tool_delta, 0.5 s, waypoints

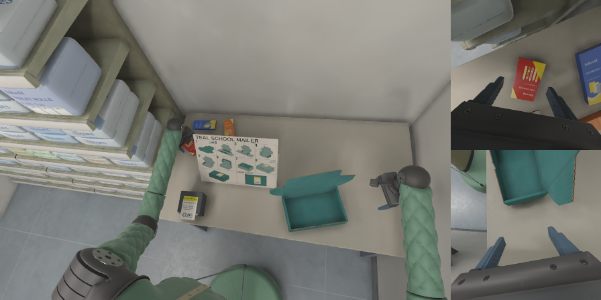R 392 1109 272, -22 98 0, -11 -3 99, 88. L -459 1278 655, 0 100 0, 70 0 72, 88. Base. Camera 1325, -17 89 42, 98 19 0

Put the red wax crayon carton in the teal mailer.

R500500500500500500500 L498500532500500499500 B500500500
